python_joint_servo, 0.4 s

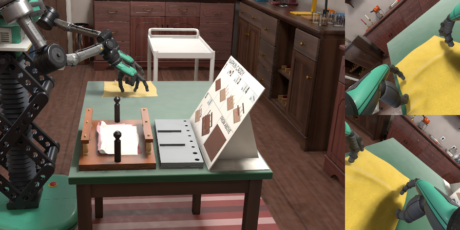R joints 28 8 -58 85 -3 -72 61, 446 45 789, -2 4 -100, 100 -1 -2, 68, tips 12 22 124, 21 77 125, 4 132 118, -10 38 59, -21 37 55. L joints 11 47 -35 103 22 -52 42, 444 241 789, -1 -4 -100, -100 1 1, 67, tips 10 -22 124, 21 -77 126, 4 -131 118, -10 -38 58, -21 -37 55. Torso joints 323. Base. Camera 371 -1967 1406, 13 93 -34, 99 -13 3
right.servo_j([0.495, 0.145, -1.005, 1.483, -0.052, -1.252, 1.056])
right.gripper.move(0.068)
right.move_thumb(0.012, 0.022, 0.124)
right.move_index(0.021, 0.077, 0.125)
right.move_middle(0.004, 0.132, 0.118)
right.move_ring(-0.010, 0.038, 0.059)
right.move_little(-0.021, 0.037, 0.055)
left.servo_j([0.194, 0.825, -0.606, 1.796, 0.387, -0.907, 0.737])
left.gripper.move(0.067)
left.move_thumb(0.010, -0.022, 0.124)
left.move_index(0.021, -0.077, 0.126)
left.move_middle(0.004, -0.131, 0.118)
left.move_ring(-0.010, -0.038, 0.058)
left.move_little(-0.021, -0.037, 0.055)
torso.move(0.323)
base.move(0.000, 0.000, 0.000)

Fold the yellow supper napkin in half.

right.servo_j([0.489, 0.142, -1.013, 1.462, -0.071, -1.230, 1.068])
right.gripper.move(0.067)
left.servo_j([0.178, 0.821, -0.608, 1.787, 0.371, -0.889, 0.743])
left.move_ring(-0.010, -0.038, 0.059)
left.move_little(-0.020, -0.037, 0.055)
